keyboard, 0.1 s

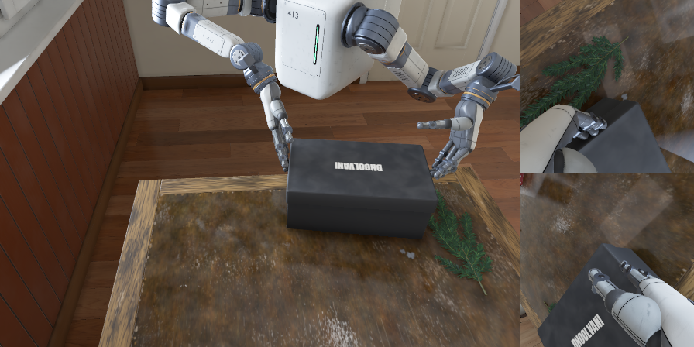R 114 527 778, 93 19 -30, -32 81 -48, 49, tips 68 88 87, 35 146 93, 6 157 97, -23 148 93, -50 124 82. L 371 551 721, -92 29 -27, -38 -84 39, 96, tips 15 12 123, 21 -106 124, 4 -106 125, -13 -108 121, -28 -104 102. Camera 732, 0 65 76, 100 0 0

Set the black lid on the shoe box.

R> a3 x4 L> a3 w1 x8
